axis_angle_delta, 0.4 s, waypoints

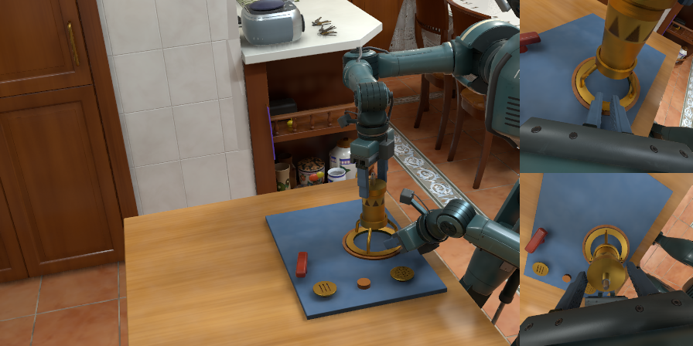R 429 -2 984, 0 0 -100, -77 -64 0, 67. L 403 50 861, 36 -71 -61, -89 -45 0, 14. Base. Camera 882 1277 1705, -14 -88 -45, -98 20 -9

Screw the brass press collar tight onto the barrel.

right position: 0.0 0.0 0.0; rotation: 0.00 0.00 1.00 52.3
left position: 0.0 0.0 -1.4
